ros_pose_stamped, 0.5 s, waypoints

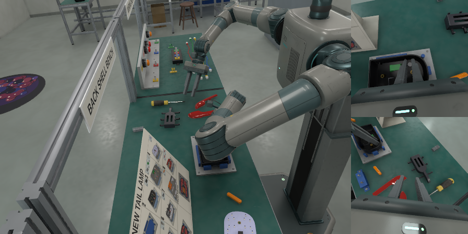R 507 -286 971, 36 47 -81, 79 -61 0, 39. L 471 24 886, 53 0 -85, 0 -100 0, 14. Base. Camera 565 895 1705, 2 -80 -60, -99 5 -10
right_pose: {position: {x: 0.5072, y: -0.2861, z: 0.9708}, orientation: {x: -0.853, y: -0.420, z: -0.278, w: 0.137}}
right_gripper: {position: 0.0395}
left_pose: {position: {x: 0.4706, y: 0.0235, z: 0.8861}, orientation: {x: 0.961, y: 0.002, z: 0.276, w: 0.001}}
left_gripper: {position: 0.0143}
base: {forward: 0.0000, left: 0.0000, turn_left: 0.000}

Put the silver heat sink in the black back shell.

right_pose: {position: {x: 0.5083, y: -0.2865, z: 0.9709}, orientation: {x: -0.853, y: -0.420, z: -0.278, w: 0.137}}
left_pose: {position: {x: 0.4709, y: 0.0233, z: 0.8854}, orientation: {x: 0.964, y: 0.002, z: 0.266, w: -0.002}}
left_gripper: {position: 0.0293}
base: {forward: 0.0001, left: -0.0001, turn_left: 0.000}
